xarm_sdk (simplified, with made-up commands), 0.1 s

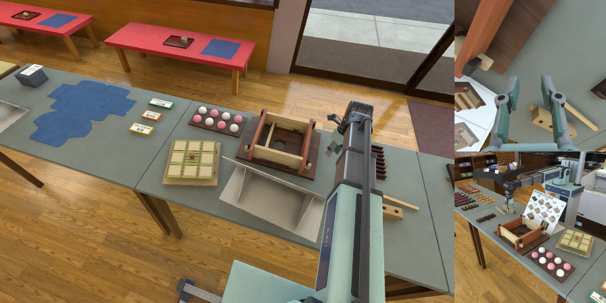R 718 -44 135, 0 0 -100, 63 -78 0, 33. Base. Camera 25 195 886, 57 20 -79, 33 -94 0
arm.set_servo_cartesian([717.6, -43.8, 135.2, -179.9, -0.3, 39.2])
arm.set_gripper_position(292)
base.move(0.0, 0.0, 0.0)

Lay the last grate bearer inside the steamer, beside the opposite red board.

arm.set_servo_cartesian([695.8, -131.0, 135.2, -179.9, -0.3, 54.2])
arm.set_gripper_position(323)
base.move(0.0, -0.1, 0.0)
